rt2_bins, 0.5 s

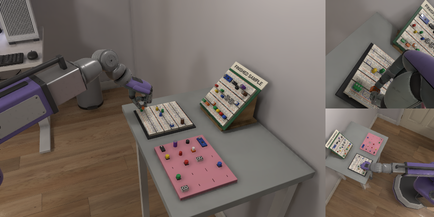R 568 418 857, 0 0 -100, 97 26 0, 0, tips 15 40 122, 16 61 122, 6 34 78, -8 31 72, -17 31 64. Camera 597 -387 1379, 5 83 -56, 100 -7 -1

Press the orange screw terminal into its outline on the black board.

0 128 128 118 128 128 128 255 128 128 128 128 128 128 128 128 128 128 128 128 128 128 128
